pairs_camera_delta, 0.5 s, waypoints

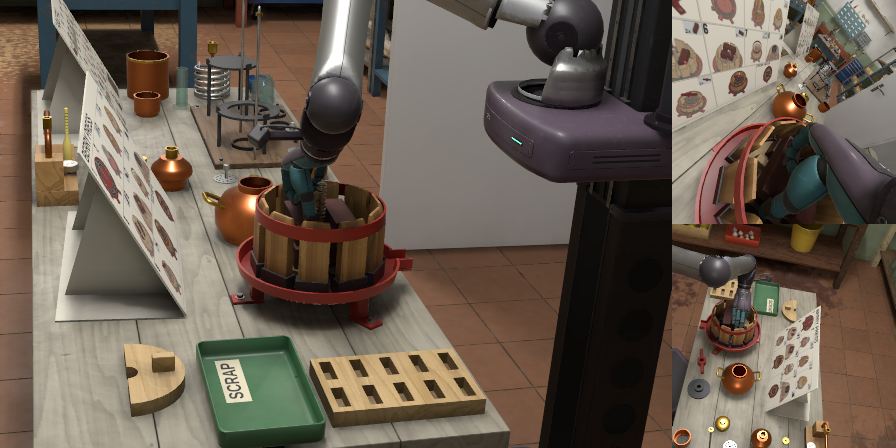R -54 -12 1705, 2 92 40, -36 -37 86, 67, tips 17 -7 124, 19 32 78, 4 119 124, -13 114 119, -29 107 101. Base. Camera 799, 6 -92 -39

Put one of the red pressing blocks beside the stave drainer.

position x=+0 y=+0 z=+1 rotation rx=+0.3 ry=-0.2 rz=+0.3 grip=-25 thumb thumb_x=+0 thumb_y=+8 thumb_z=+0 index index_x=+0 index_y=+0 index_z=+0 middle middle_x=+0 middle_y=-22 middle_z=+4 ring ring_x=+0 ring_y=+0 ring_z=+0 little little_x=+0 little_y=+2 little_z=+0 | base forward=+0 left=+0 turn_left=+0.0
